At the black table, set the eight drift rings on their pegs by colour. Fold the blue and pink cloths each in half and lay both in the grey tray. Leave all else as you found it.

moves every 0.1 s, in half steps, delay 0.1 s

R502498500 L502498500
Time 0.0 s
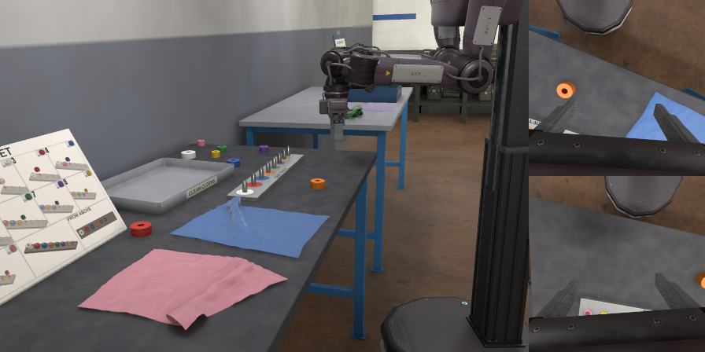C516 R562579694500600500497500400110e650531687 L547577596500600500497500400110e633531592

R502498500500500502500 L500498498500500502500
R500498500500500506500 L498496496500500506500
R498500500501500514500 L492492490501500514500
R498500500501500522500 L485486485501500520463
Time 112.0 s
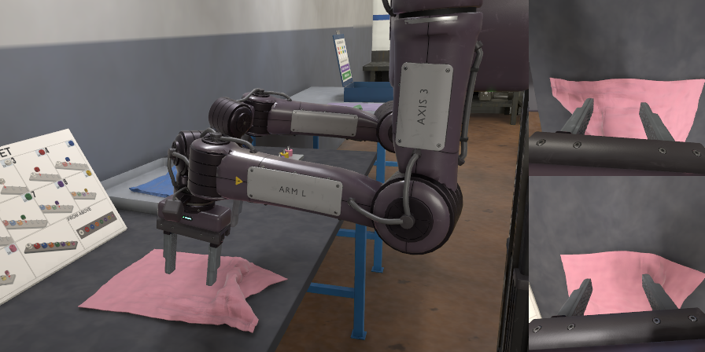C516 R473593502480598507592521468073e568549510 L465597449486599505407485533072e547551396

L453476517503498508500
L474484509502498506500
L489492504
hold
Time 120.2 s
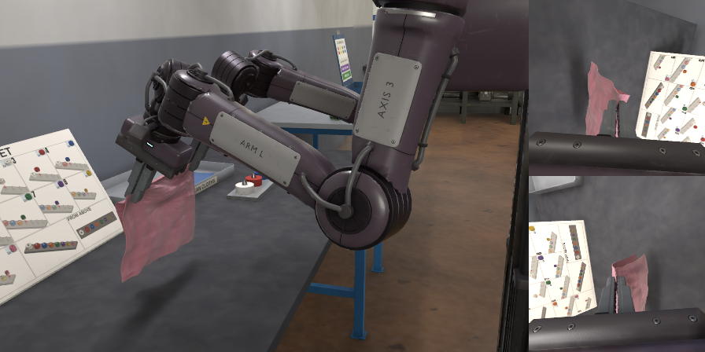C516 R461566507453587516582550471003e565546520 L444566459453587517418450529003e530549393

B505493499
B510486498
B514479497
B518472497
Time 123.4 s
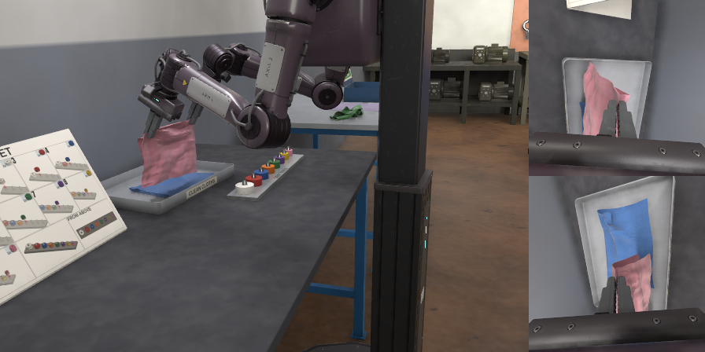C516 R441567640455587521579550464003e546546644 L420567594455587521421450537003e500549521

hold
hold
L502498499
hold
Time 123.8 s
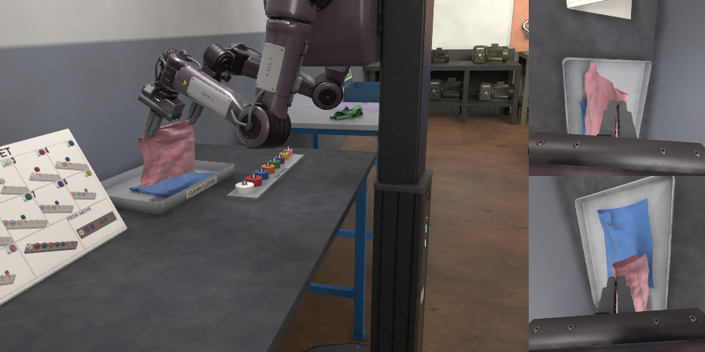C516 R442566640455587521579550464003e546546644 L420566594455587521421450537003e500549521

hold
hold
hold
R502498499
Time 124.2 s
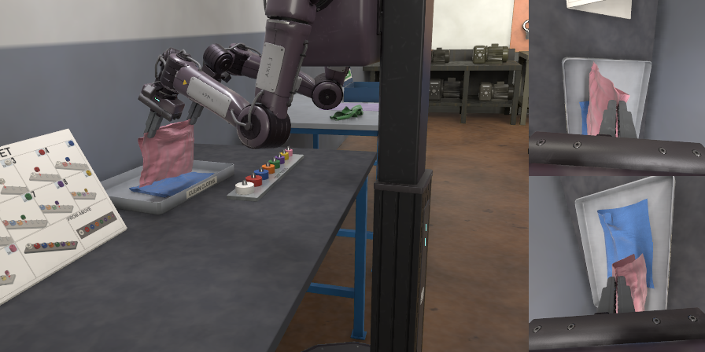C516 R442566640455587521579550464003e546546644 L420566594455587521421450537003e500549521

R506502499 L505502497
R513508499 L513510499
R523520498 L525520497
R539534497 L539534495
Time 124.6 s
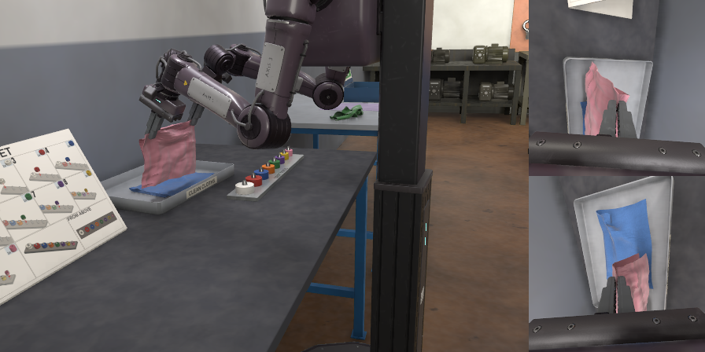C516 R443568640455587521579550464003e548546645 L421568594455587521421450537003e500549519

R549548497 L548548495500498500500
R549556497500498500500 L549556497
R534558502499498498500 L536558501
R507554510498500496500 L509554509499500498500
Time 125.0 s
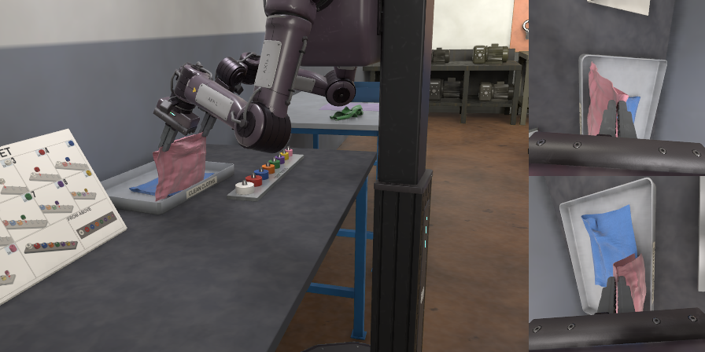C516 R452578639455587521579550464003e558544655 L431578593455587520421450536003e499546506

R476546520498500496500 L477546517497500495500
R450540526497500495500 L452540525497500495500
R438536529497500493500 L438536529497500495500
R438534527497500493500 L436536528497500493500
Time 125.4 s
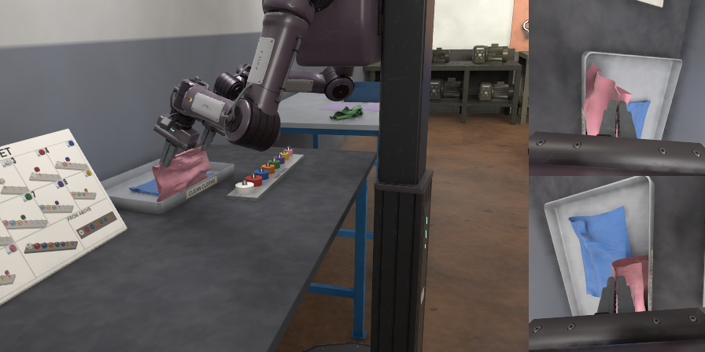C516 R448589643458589519581547464003e554542659 L427589597457588519419453536003e493545508

R441536525497500495500 L439536526498500492500
R444536526497500495500 L443534525497500493500
R448534525497500493500 L447534523497500495500
R450534521497500495500 L450534521497500495500
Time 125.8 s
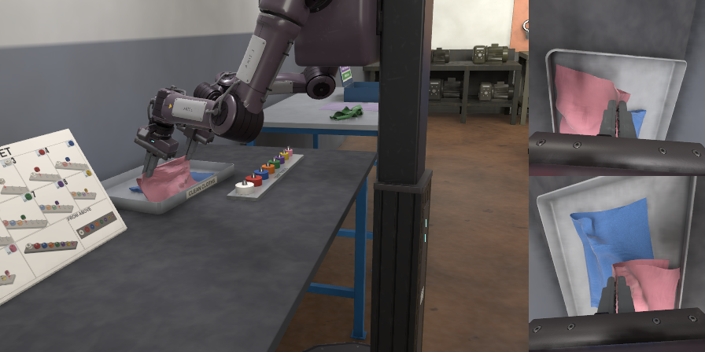C516 R434598649463591517583541462003e540539657 L413597603463591517417460537003e485543521

R456534519498500496500 L456534519
R461532516 L460530519
R466526516 L465528514500500500500
R471522514 L470524512
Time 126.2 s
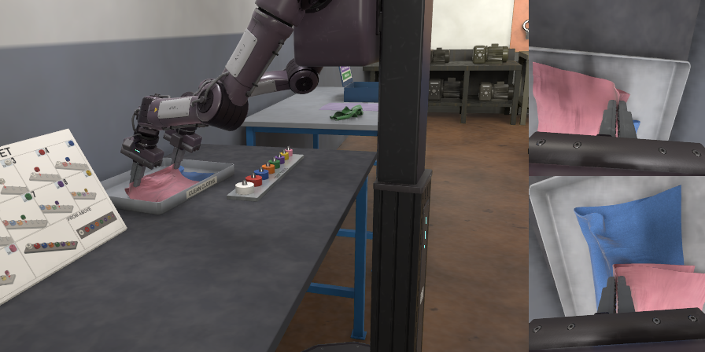C516 R423606654466593515585537462003e528534654 L402606608466593515415462538003e477538531

R478518510 L477518508
R487512506 L487510506
R495504503500500500521 L495504503500500500521
R498500501 L498500501
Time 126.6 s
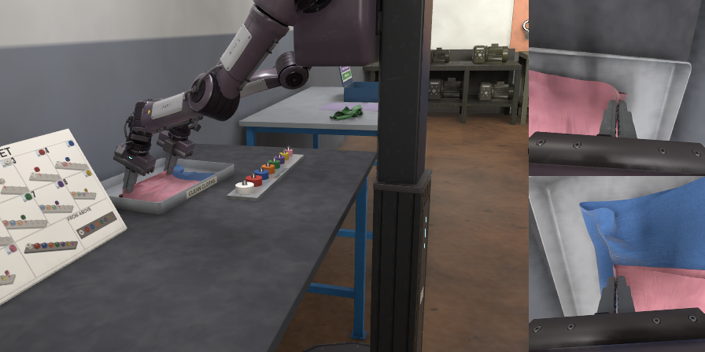C516 R417611657466593515584537462003e521530652 L397610610466593515415463538003e473534537

L499498498
R500498500 L500498500
R497496499 L499496503501500502500
R494494501501500502500 L495494503502500504500
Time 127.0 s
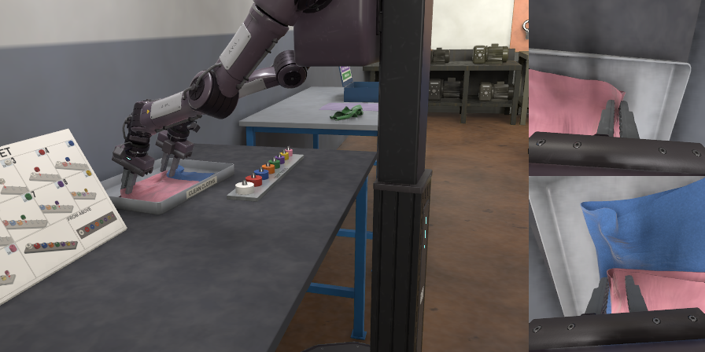C516 R417611657466593515585537462024e519529651 L396611610466593515415463538007e473533539

R491488504503500505500 L488488503503500505500
R486478507504500509500 L484478508503500507500
R485464509504500509500 L484464508504500509500
R490448507503500507500 L488448503502500508500
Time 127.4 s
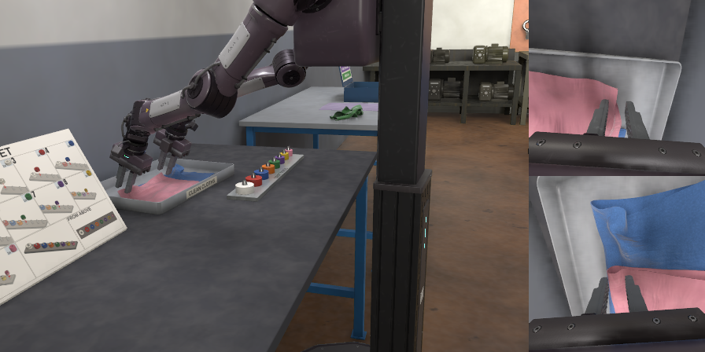C516 R414609658463592516583540462024e519529652 L393609612463592517416460537024e472532539

R507438501503500505540 L506438493503500505540
R533436495502500504540 L525434477502500504540
R561440493501500502540 L544442457500500500540
R582450492500500500540 L559452443500500500540
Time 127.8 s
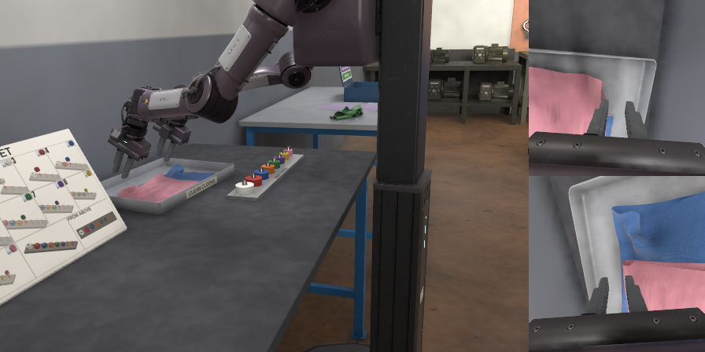C516 R414598659459589519581545463024e525531657 L392598612459589519419455536024e474535532

R594462493499500498540 L569462435500500500540
R599468493499500498531 L571466431500500500538
R601470494 L572468428e574532454
R600470493 L572470427
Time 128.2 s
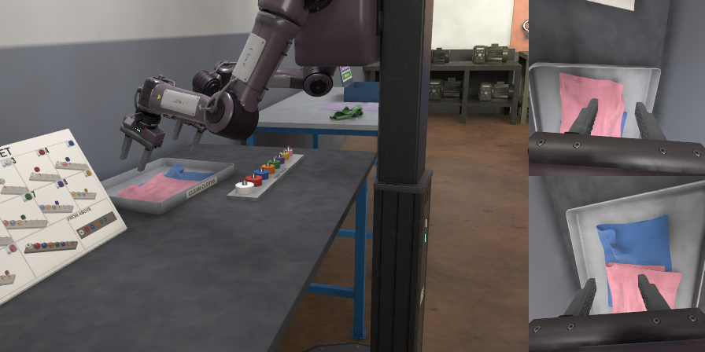C516 R435586657458589519581546463064e543539660 L407586597458589519419454536061e485543517

R596470492 L570472432
R588474494 L562474440
R570480494 L549480450
R545488497 L533488467
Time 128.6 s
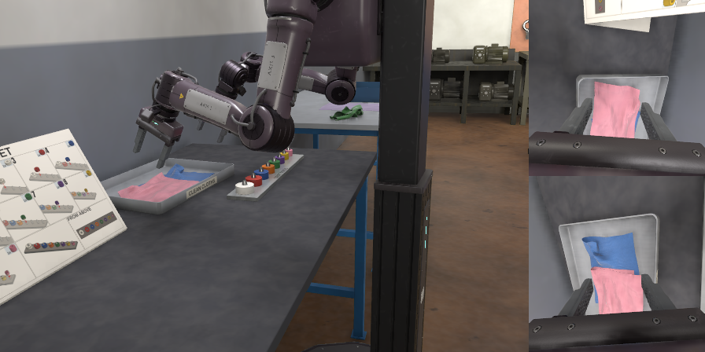C516 R455580656458589519581546463070e560545654 L422580582458589519419454536070e503548510

R523496498 L518494483
R511500499 L506498493
R504500498500500500500
hold
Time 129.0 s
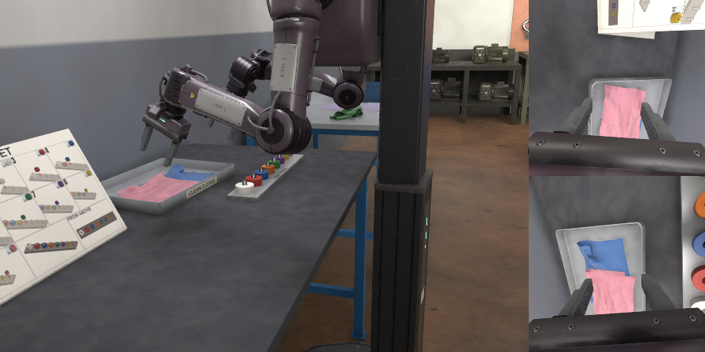C516 R462578656459589519581545463070e564547649 L427578577458589519419454536070e510549509

hold
L504498498
hold
L504498498
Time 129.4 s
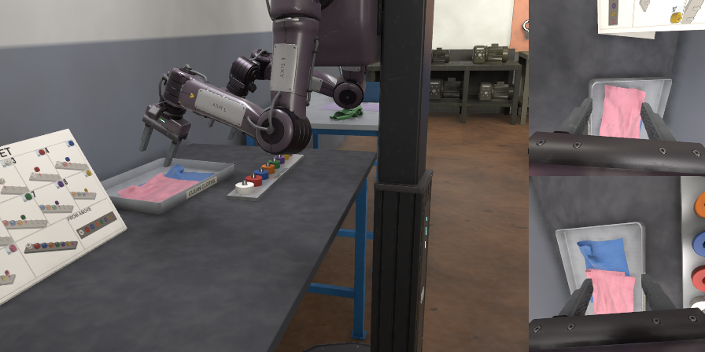C516 R462578656459589519581545463070e564547650 L427578577458589519419454536070e510549509

hold
hold
hold
hold
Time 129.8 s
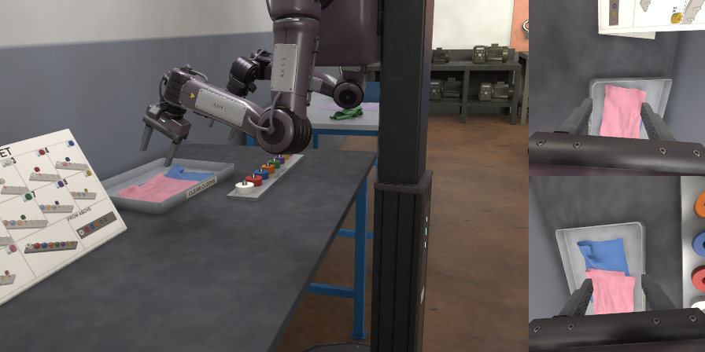C516 R462578656459589519581545463070e564547650 L427578577458589519419454536070e510549509

hold
hold
hold
hold
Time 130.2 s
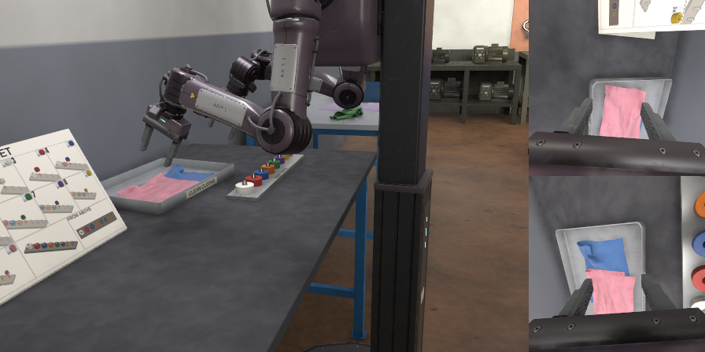C516 R462578656459589519581545463070e564547650 L427578577458589519419454536070e510549509

done
